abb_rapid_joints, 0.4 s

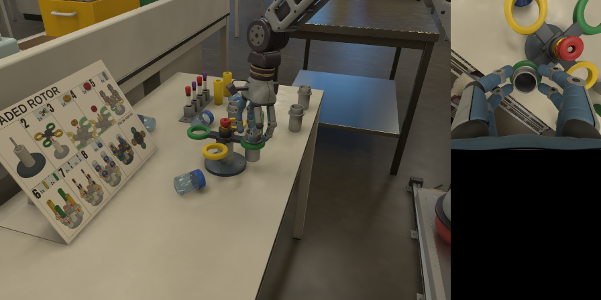R joints 21 29 108 11 41 15, 801 -166 120, 9 10 -99, 70 -71 -1, 39, tips 19 -28 146, 18 27 146, -18 30 146, -18 -31 146. Torso joints 385. Base. Camera 598 687 601, 26 -81 -52, -95 -31 0
MoveAbsJ [21.5,28.8,108.3,11.2,41.0,15.5], vmax, fine, tool0;
g_MoveTo 38.6;
Set_thumb [18.8,-27.5,145.6];
Set_index [18.4,27.1,145.5];
Set_middle [-18.4,29.5,145.8];
Set_ring [-18.4,-31.5,145.8];
Set_torso [384.9];
Set_base [0.0,0.0,0.0];

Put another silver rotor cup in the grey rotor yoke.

MoveAbsJ [21.7,27.3,107.5,10.7,43.2,15.9], vmax, fine, tool0;
g_MoveTo 45.1;
Set_thumb [18.8,-30.7,146.7];
Set_index [18.4,30.1,146.3];
Set_middle [-18.4,30.1,146.8];
Set_ring [-18.4,-31.6,146.8];
Set_base [0.0,0.1,0.0];
